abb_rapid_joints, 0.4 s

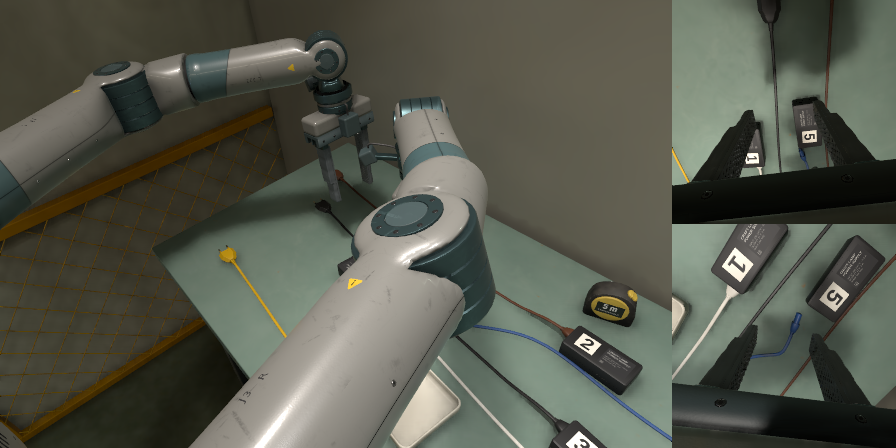R joints 92 -10 -108 40 105 -80 -65, 737 92 75, 0 0 -100, 92 40 0, 65. L joints 89 36 -86 71 -86 88 -58, 736 274 130, 0 -12 -99, 100 -3 0, 71. Torso joints 672. Camera 297 -308 663, 42 63 -65, 77 -63 -11
T_ROB_R: MoveAbsJ [91.7,-9.6,-107.9,40.3,104.9,-79.5,-65.0], vmax, fine, tool0;
T_ROB_R: g_MoveTo 64.9;
T_ROB_L: MoveAbsJ [88.5,36.2,-86.5,70.7,-86.3,87.9,-57.6], vmax, fine, tool0;
T_ROB_L: g_MoveTo 71.5;
Set_torso [671.5];

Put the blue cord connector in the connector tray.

T_ROB_R: MoveAbsJ [91.5,-9.7,-107.8,40.5,104.7,-79.0,-63.7], vmax, fine, tool0;
T_ROB_R: g_MoveTo 30.9;
T_ROB_L: MoveAbsJ [88.7,36.5,-86.4,70.8,-86.1,88.4,-57.8], vmax, fine, tool0;
